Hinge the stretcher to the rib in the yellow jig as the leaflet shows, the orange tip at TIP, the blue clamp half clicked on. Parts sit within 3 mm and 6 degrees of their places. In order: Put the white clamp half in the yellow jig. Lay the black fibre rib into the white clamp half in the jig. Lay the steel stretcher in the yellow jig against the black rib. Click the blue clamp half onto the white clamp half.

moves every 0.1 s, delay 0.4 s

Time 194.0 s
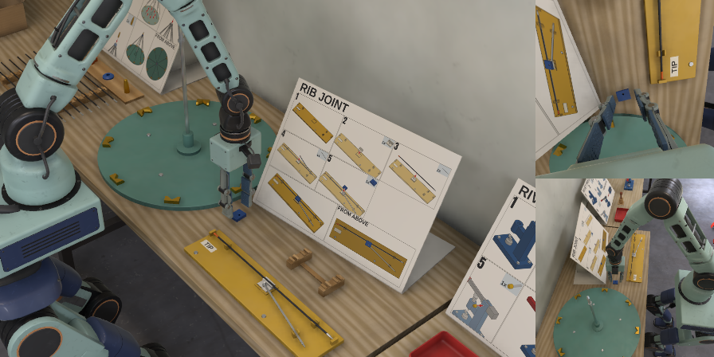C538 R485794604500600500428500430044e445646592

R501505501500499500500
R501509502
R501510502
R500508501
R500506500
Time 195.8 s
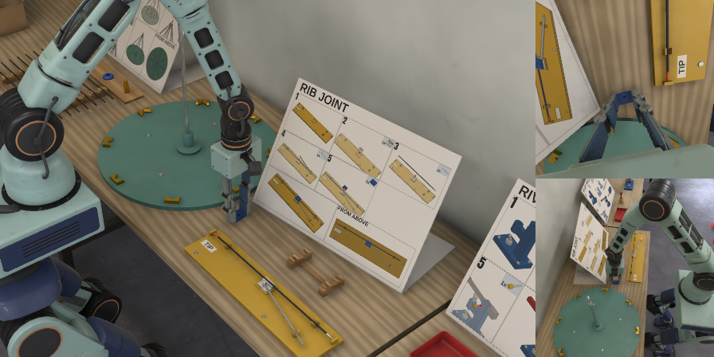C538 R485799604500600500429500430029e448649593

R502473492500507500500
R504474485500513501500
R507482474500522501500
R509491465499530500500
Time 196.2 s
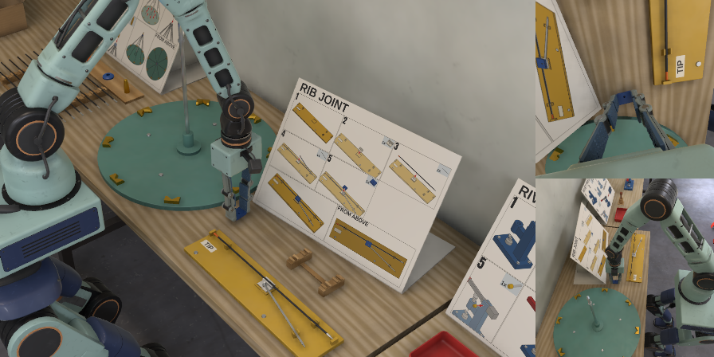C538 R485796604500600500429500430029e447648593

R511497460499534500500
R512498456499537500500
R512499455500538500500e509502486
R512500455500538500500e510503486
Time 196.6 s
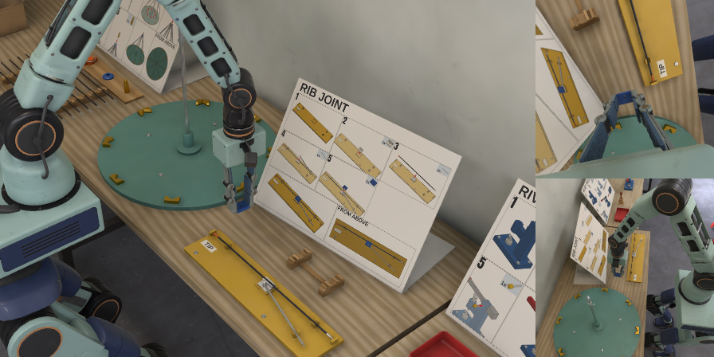C538 R488786594500600500410500456029e441642588

R512500456499537500500e510505489
R512499456499537500500e510506492
R511500456499536500500
R510503460500533500500
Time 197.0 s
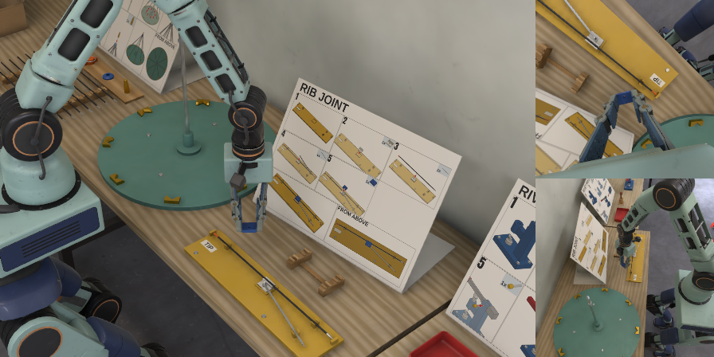C538 R493785577500600501400500504029e443642584

R509506468499527500500
R507508476499520500500
R504510485499513500500
R503509490500508499500
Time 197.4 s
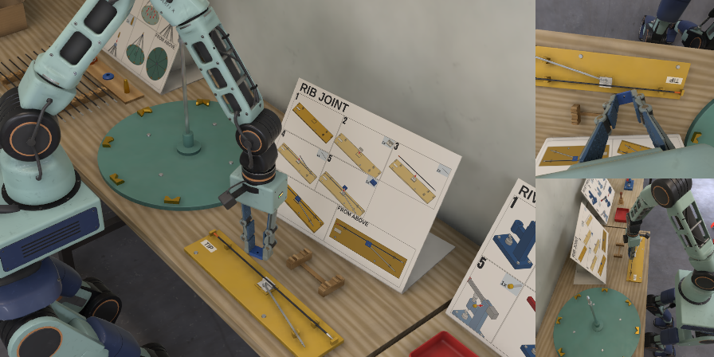C538 R497786558500600500417500556029e448645579

R501507494500504499500
R501504497500502500500
R500502499
R500501500500501500500
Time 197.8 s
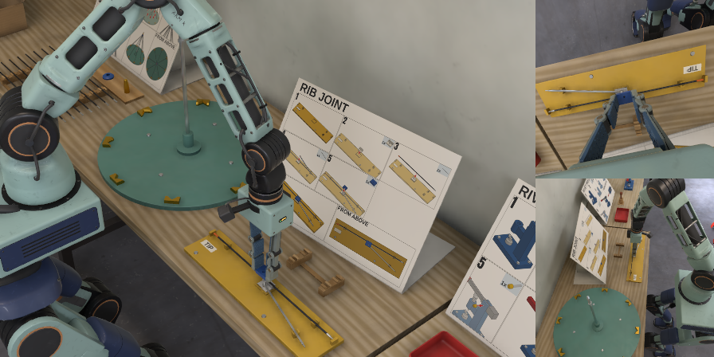C538 R500789548499600500435500576029e454649577

hold
R500500500
hold
hold
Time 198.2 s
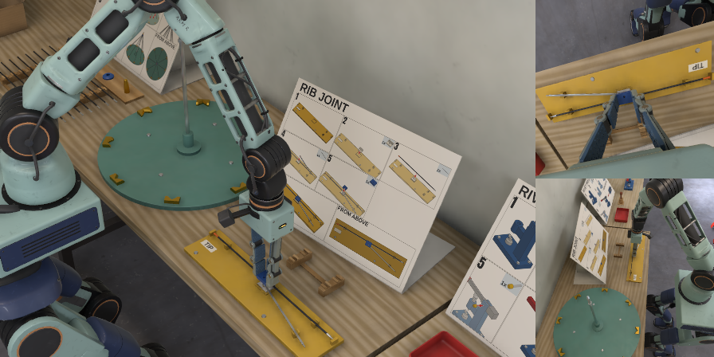C538 R500791547500600500438500578029e455651576

hold
R500501500
R501502500
R501503500
R500503500
R500503500
R500503500
R500500500
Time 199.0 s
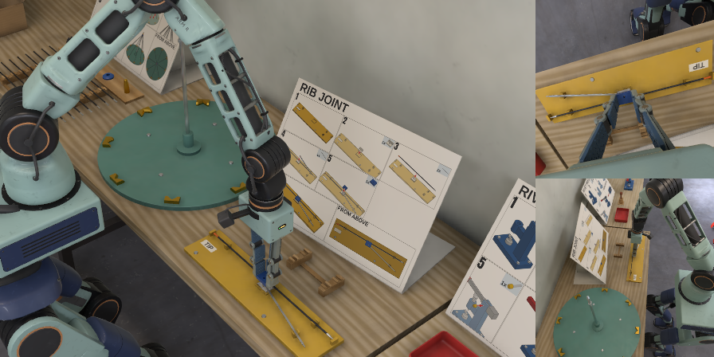C538 R500791547500600500438500579029e456651576

hold
hold
hold
hold
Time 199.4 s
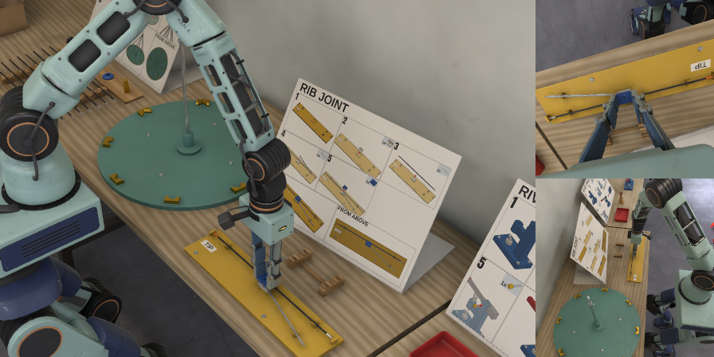C538 R501792547500600500438500579029e456652575

hold
hold
R500500501
R501501501
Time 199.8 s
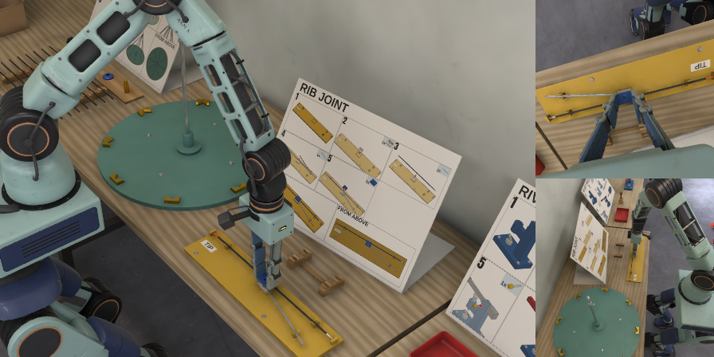C538 R501792547500600500438500579029e456652576

R500501501
R499501500
R499500499
R500500498
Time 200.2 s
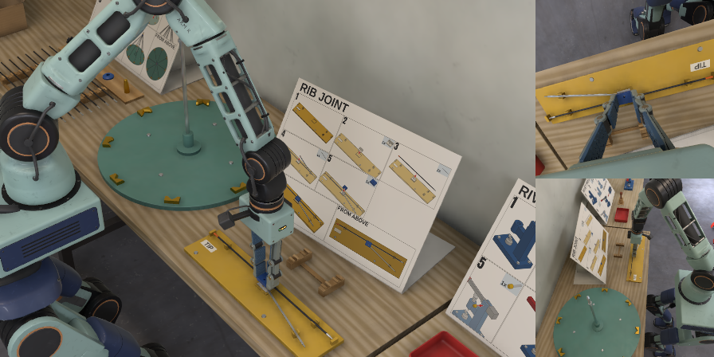C538 R501792547500600500438500579029e456652576

hold
R501501500
R501502501
R500503501
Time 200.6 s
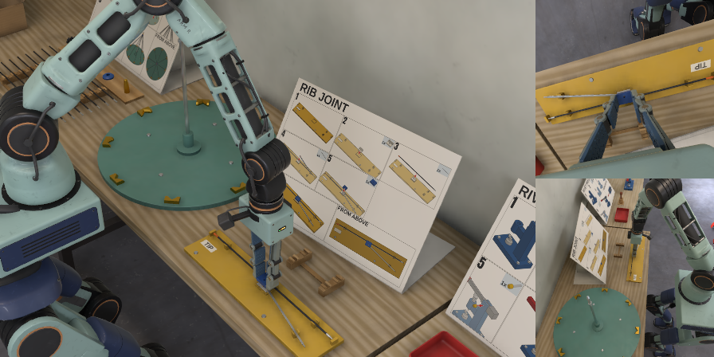C538 R500792547500600500438500579029e456652576

hold
R499501500
hold
hold
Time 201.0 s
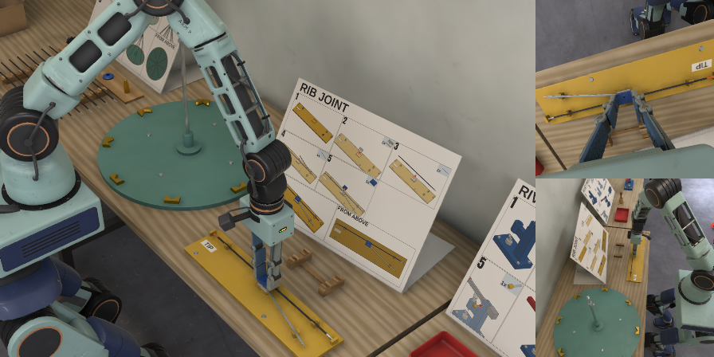C538 R501793547500600500438500579029e457652575

R500502500
R500504500
R500505500
R500506500
R500507500
hold
R500507500
hold
R500503500
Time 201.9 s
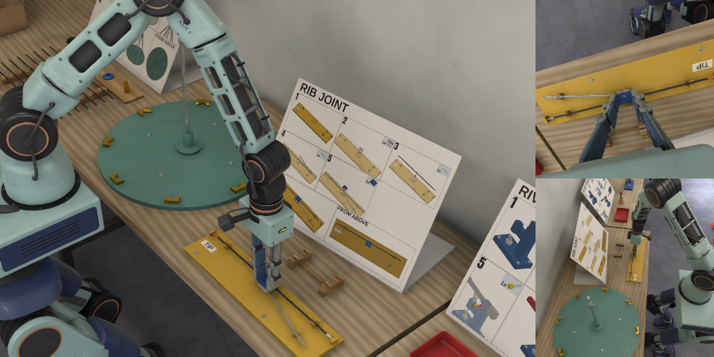C538 R501793547500600500438500579029e457653575

R499500500
hold
R500500500
hold
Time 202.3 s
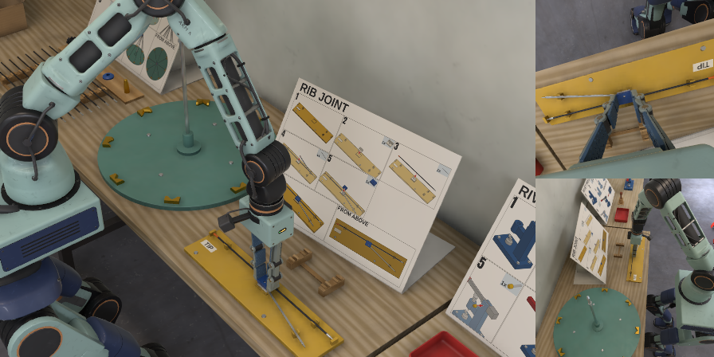C538 R501794547500600500438500579029e457653575

hold
R500500500500500500521
hold
hold
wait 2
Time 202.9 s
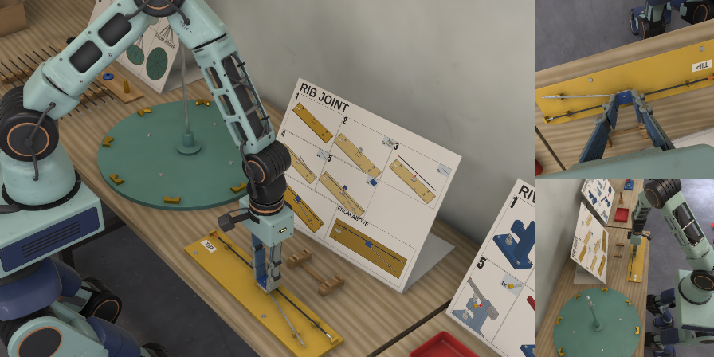C538 R501794547500600500438500579029e457652575

hold
R500495500
R500485500
R498472499
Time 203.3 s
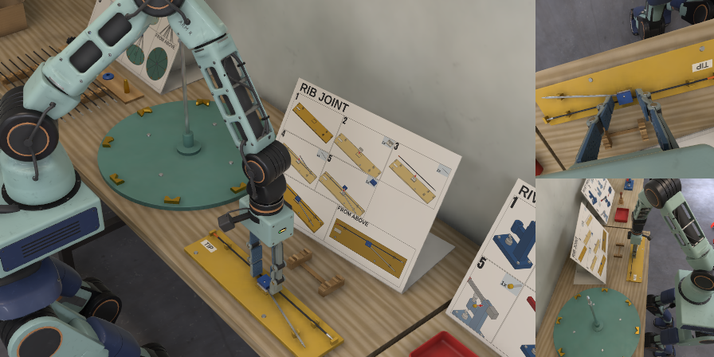C538 R500794547500600500438500579050e457652575

R494460496
R491458494
R491466493
R493477494
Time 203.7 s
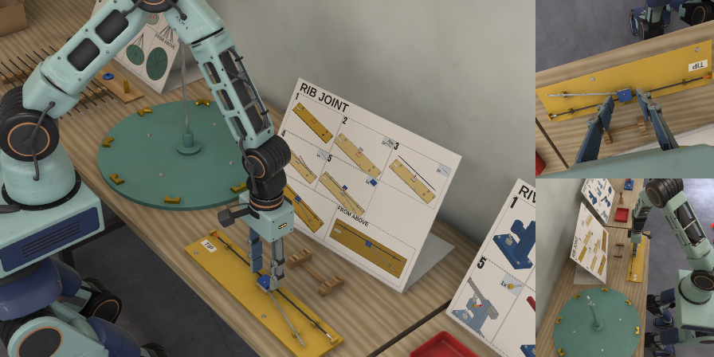C538 R500789547500600500438500578050e455651576

R495485496
R496490497
R497493498
R499496499
